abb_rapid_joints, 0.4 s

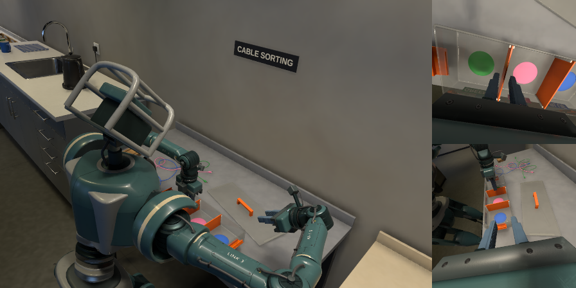R joints 95 82 -97 102 -33 72 -82, 401 -278 210, 1 84 -54, 100 0 1, 31. L joints 79 30 -89 117 -101 90 87, 361 65 71, 0 -1 -100, 0 -100 1, 22. Torso joints 357. Base. Camera -323 -706 917, 64 60 -48, 71 -70 7
T_ROB_R: MoveAbsJ [94.6,82.4,-97.0,101.8,-33.4,71.9,-82.2], vmax, fine, tool0;
T_ROB_R: g_MoveTo 30.6;
T_ROB_L: MoveAbsJ [78.9,29.7,-88.6,116.7,-100.5,90.2,87.0], vmax, fine, tool0;
T_ROB_L: g_MoveTo 21.7;
Set_torso [357.5];
Set_base [0.0,0.0,0.0];

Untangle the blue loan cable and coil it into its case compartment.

T_ROB_L: MoveAbsJ [83.0,30.1,-84.9,118.1,-94.8,94.3,84.8], vmax, fine, tool0;
Set_base [-0.2,0.2,0.0];
